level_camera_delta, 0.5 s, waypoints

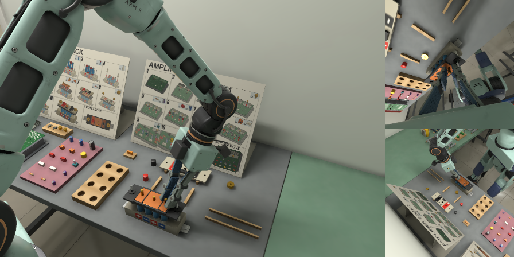R -50 578 488, -39 90 -20, 49 2 -87, 16. Base. Camera 675, 1 59 80, 100 -2 0

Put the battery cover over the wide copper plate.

R501475507500498499501
